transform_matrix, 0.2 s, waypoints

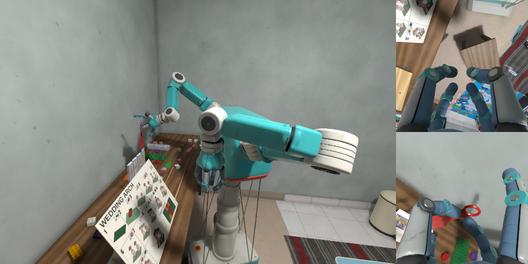R 512 -233 356, 84 -35 -43, -38 -92 0, 10, tips 0 -12 111, 76 0 122, 0 12 112, -75 0 122. L 285 412 359, 0 0 -100, -62 -79 0, 23, tips 0 18 123, 18 0 123, 0 -18 123, -18 0 123. Base. Camera 451 873 710, -24 -91 -33, -97 25 3
right matrix: 0.393 -0.382 0.836 0.512 -0.164 -0.924 -0.345 -0.233 0.905 -0.001 -0.426 0.356; gripper: 0.010; thumb: 0.000 -0.012 0.111; index: 0.076 0.000 0.122; middle: 0.000 0.012 0.112; ring: -0.075 0.000 0.122
left matrix: 0.785 -0.619 -0.001 0.285 -0.619 -0.785 0.004 0.412 -0.003 -0.002 -1.000 0.359; gripper: 0.023; thumb: 0.000 0.018 0.123; index: 0.018 0.000 0.123; middle: 0.000 -0.018 0.123; ring: -0.018 0.000 0.123
base: 0.000 0.000 0.000

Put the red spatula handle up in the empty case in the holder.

right matrix: 0.394 -0.382 0.836 0.512 -0.164 -0.924 -0.345 -0.233 0.904 -0.001 -0.427 0.350; gripper: 0.000; thumb: 0.000 -0.003 0.105; index: 0.077 0.000 0.122; middle: 0.000 -0.001 0.102
left thumb: 0.000 0.019 0.123; index: 0.018 0.000 0.124
